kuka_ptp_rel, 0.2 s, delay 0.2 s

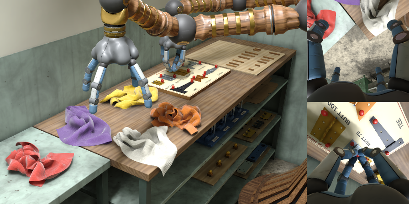R joints 14 78 -87 85 78 -92 -14, 692 72 80, -1 -1 -100, 9 100 -1, 7, tips 0 -12 178, 12 0 178, 0 14 178, -15 0 178. L joints 19 78 61 80 -71 -116 -2, 520 800 259, 0 0 -100, 0 -100 0, 195, tips 0 110 179, 110 0 179, 0 -110 179, -110 0 179. Torso joints 275. Base. Camera -95 1694 746, 43 -79 -43, -87 -49 2

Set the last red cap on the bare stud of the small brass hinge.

R: PTP_REL {A1 -5.83, A2 0.22, A3 0.41, A4 -9.24, A5 0.08, A6 1.52, A7 -3.29}
R: GRIP(0.0)
L: PTP_REL {A1 -0.02, A2 0.10, A3 -0.09, A4 0.03, A5 -0.09, A6 -0.10, A7 -0.03}
SET_torso({t1 -1.4})
